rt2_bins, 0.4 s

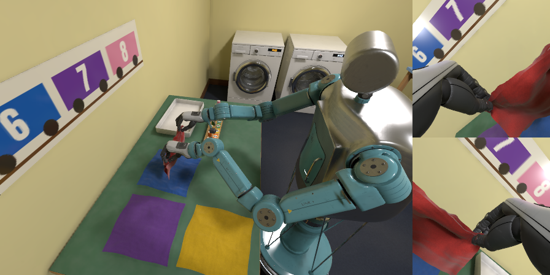R 704 -93 191, 49 0 -87, 87 0 49, 0, tips 15 43 124, 21 56 126, 4 60 124. L 704 106 193, 50 0 -87, -87 0 -50, 0, tips 15 -37 126, 21 -50 125, 3 -48 126. Base. Camera 435 641 818, 15 -74 -66, -98 -20 1

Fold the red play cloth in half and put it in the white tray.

0 164 128 131 129 113 128 255 128 128 128 128 128 128 128 128 128 164 127 132 129 114 128 254 128 128 128 128 128 128 128 128 128 128 128 128
